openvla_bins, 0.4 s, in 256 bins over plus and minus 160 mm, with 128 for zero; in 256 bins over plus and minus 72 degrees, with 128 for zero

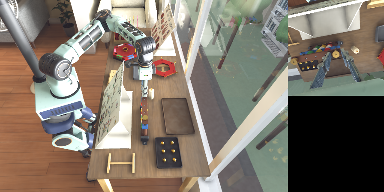R 1 -30 977, -2 66 75, -10 -75 65, 40. Base. Camera 921, 2 -66 -75

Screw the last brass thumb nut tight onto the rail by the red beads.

128 121 120 128 128 128 75 128 128 128
